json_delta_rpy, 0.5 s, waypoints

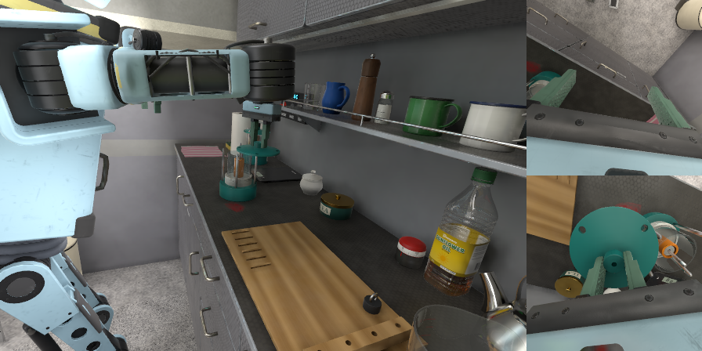R 504 -183 224, 0 0 -100, -22 98 0, 28. L 309 179 288, 0 0 -100, 0 100 0, 110. Base. Camera -44 -810 402, 64 70 -32, 75 -66 8

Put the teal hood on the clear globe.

{"right": {"position": {"x": 22.4, "y": 119.7, "z": 10.1}, "rotation": {"roll": 0.1, "pitch": -0.2, "yaw": 0.0}, "grip": 0.00}, "left": {"position": {"x": 0.2, "y": 0.3, "z": -0.2}, "rotation": {"roll": -0.1, "pitch": 0.0, "yaw": 0.0}}, "base": {"forward": 0.1, "left": 0.0, "turn_left": 0.0}}
